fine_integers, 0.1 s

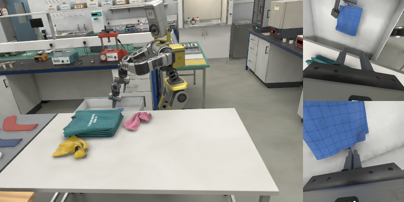R 513 -74 708, 27 -8 -96, 92 -27 28, 3. L 430 131 932, 24 -6 -97, -93 28 -25, 39. Base. Camera 445 1763 1571, -14 -90 -42, -98 19 -8
51335,-7415,70803,23267,17330,2484,284,42973,13091,93185,-17795,23801,-2895,3903,0,0,0

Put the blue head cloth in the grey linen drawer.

51500,-7459,70369,23254,17320,2513,642,42989,13073,93173,-17793,23804,-2899,3903,-2,2,-3
